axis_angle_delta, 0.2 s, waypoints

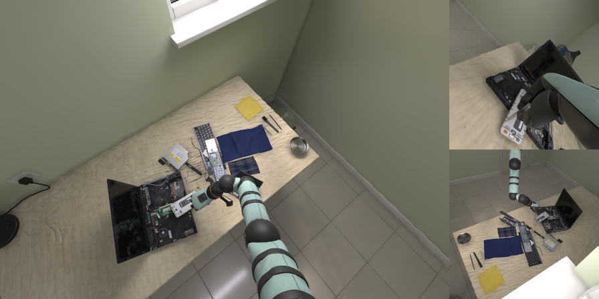R 387 19 861, 19 18 -97, 3 98 19, 0, tips 15 38 123, 21 53 125, 5 50 123, -12 43 55, -28 40 51. Base. Camera 246 -34 1777, 30 -22 -93, -59 -81 0

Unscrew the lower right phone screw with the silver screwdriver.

position: -0.3 0.2 -0.3; rotation: -0.29 -0.26 0.92 9.1; thumb: 0.1 1.4 -0.5; index: -0.1 -1.1 -0.4; middle: 0.0 -0.3 -0.1; ring: 0.0 -0.1 0.1; little: 0.0 0.0 0.0
